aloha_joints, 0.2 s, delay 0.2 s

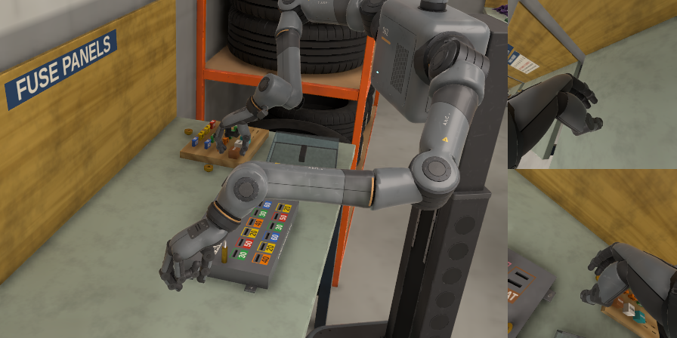R joints 64 68 -102 127 23 -75 123, 492 -186 133, 0 1 -100, 90 -44 0, 43, tips 17 17 123, 26 77 125, 6 76 124, -13 40 67. L joints 27 52 -24 80 40 -58 29, 667 437 168, -1 1 -100, -98 -17 1, 30, tips 17 -24 124, 26 -70 125, 6 -70 124, -13 -40 67. Torso joints 802. Base. Camera 740 1327 872, -18 -87 -46, -98 18 5
[0.464, 0.912, -0.410, 1.404, 0.700, -1.012, 0.498, 0.31, 0.017, -0.024, 0.124, 0.026, -0.070, 0.125, 0.006, -0.070, 0.124, -0.013, -0.040, 0.067, 1.121, 1.186, -1.784, 2.218, 0.394, -1.302, 2.149, 0.45, 0.017, 0.017, 0.123, 0.026, 0.077, 0.125, 0.006, 0.076, 0.124, -0.013, 0.040, 0.067, 0.802, 0.000, 0.000, 0.000]

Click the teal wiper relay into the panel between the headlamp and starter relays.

[0.464, 0.912, -0.410, 1.404, 0.700, -1.012, 0.498, 0.32, 0.017, -0.023, 0.124, 0.025, -0.071, 0.125, 0.006, -0.070, 0.124, -0.013, -0.040, 0.067, 1.010, 1.488, -1.816, 2.295, 0.240, -1.115, 2.108, 0.45, 0.017, 0.017, 0.123, 0.026, 0.078, 0.125, 0.006, 0.076, 0.124, -0.013, 0.040, 0.067, 0.802, 0.000, 0.000, 0.000]
